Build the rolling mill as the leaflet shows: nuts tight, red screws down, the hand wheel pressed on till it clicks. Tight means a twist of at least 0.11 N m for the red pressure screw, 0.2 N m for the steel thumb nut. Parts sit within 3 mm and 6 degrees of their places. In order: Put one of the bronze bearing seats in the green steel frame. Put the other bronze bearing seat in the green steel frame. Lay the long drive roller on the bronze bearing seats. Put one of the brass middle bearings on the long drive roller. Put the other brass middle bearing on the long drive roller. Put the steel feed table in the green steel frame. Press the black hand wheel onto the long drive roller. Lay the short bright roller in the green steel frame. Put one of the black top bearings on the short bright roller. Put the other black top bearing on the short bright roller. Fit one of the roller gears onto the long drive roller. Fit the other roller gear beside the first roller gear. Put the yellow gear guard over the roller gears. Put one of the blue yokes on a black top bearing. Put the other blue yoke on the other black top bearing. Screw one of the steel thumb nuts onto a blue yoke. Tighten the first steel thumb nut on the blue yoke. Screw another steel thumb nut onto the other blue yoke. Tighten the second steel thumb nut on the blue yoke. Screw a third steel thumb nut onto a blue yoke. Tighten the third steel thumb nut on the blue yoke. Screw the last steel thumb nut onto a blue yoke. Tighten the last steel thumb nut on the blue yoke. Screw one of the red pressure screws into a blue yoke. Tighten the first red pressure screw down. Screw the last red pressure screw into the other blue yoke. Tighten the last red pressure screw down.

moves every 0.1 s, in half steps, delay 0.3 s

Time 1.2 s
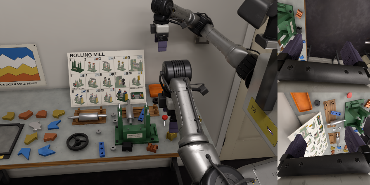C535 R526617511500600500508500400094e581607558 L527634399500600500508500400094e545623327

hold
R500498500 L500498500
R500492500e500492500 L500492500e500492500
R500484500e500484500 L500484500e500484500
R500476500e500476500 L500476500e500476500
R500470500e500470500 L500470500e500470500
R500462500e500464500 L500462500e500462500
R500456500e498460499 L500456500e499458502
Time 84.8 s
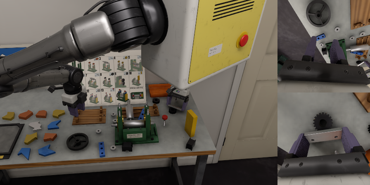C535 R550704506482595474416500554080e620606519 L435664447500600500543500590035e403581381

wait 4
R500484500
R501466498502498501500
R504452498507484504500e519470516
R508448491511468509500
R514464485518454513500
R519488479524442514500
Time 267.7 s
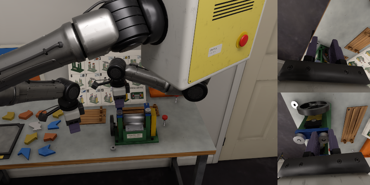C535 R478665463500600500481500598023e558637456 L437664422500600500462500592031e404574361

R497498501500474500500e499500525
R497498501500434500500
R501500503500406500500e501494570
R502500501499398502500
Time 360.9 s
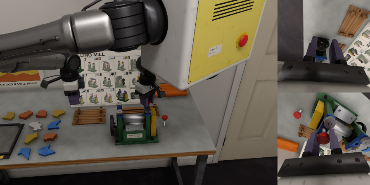C535 R509660458501600500422501438026e581634491 L434649447500600500487500599031e399566383

R501502498501542498500
R501502498501586498500
R501502498501600498500e515522426
R501502498501602498500
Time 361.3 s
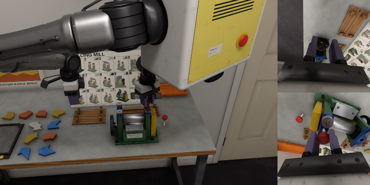C535 R509660458501600500416501446026e582635489 L434649447500600500487500599031e399566383

R501502498503604499500
R501502498503604499500e506512434
R501502498500602500500e502506469
R500502500500594500500e500502488
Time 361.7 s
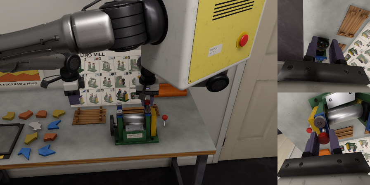C535 R509660458501600500400501504026e585639474 L435649447500600500487500599031e399565383

R500502500500558500500e500500496
R500502500500520500500
hold
hold
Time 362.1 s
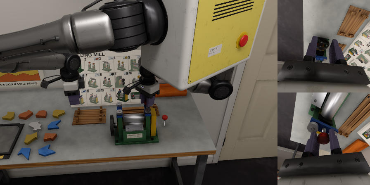C535 R509660458501600500439501579026e586641464 L435649447500600500487500599031e399566383

R498502499503532499500e500500500
R498502499503562499500e500500500
R498502499502558501500e502502489
R497504498501544503500e502504457
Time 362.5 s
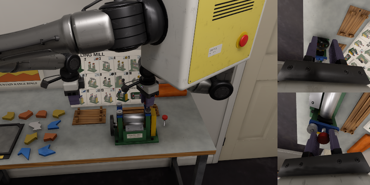C535 R509660458501600499446501584026e586641464 L435649447500600500487500599031e399566383

R492500498501536503500e495502398
R494500499500536500500e485494348
R498500499500528500500e483488379
hold
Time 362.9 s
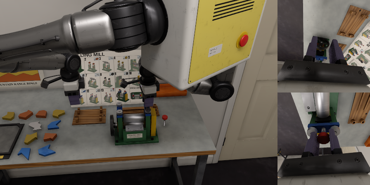C535 R510661458501600500483500599027e586641460 L435649447500600500487500599031e399566383

hold
hold
R498500499500500500515
R498500499500500500506
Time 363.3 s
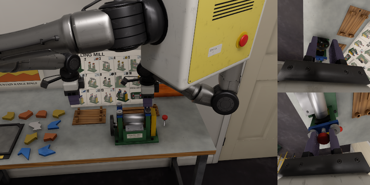C535 R510661458501600500502500600026e584640438 L434649447500600500487500599031e399565383

hold
hold
hold
hold
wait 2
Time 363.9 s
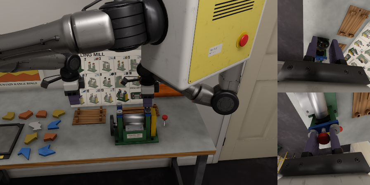C535 R510661458502600500502500600029e584640438 L435649447500600500487500599031e399565383

R498486499e486492460 L500500500500500500510
R500474500e472484428 L502500501500498500500
R501480498e480486447 L515500502500492500500
Re493494480 L528500507500488500500
L523500509500492500500
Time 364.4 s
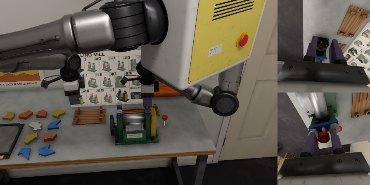C535 R509659458501600500502500600032e583639434 L435649447500600500486500599031e399565383

hold
hold
hold
R500500500
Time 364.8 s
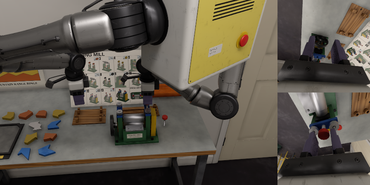C535 R510657458502600500502500600032e580638428 L439649448500600500480500598041e399567386

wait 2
R497490501505500512500
R499480497508498523500e527494474 L502500501500498500500
R519478483509492524500e548482445 L516500505500492500500
R541484469510486522500e570468423 L533500507500484500500
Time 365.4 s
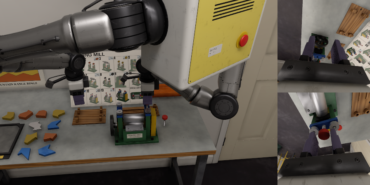C535 R509657458500600500502500600032e580638428 L439649448500600500480500598041e399567386

R570498451507480511500e589456415 L559502514500470500500
R590512437504476498500e600454431 L580502521500458500500
R595516432501474491500e601446441 L600500528500448500500
R595516432502472489500 L614500531500440500500
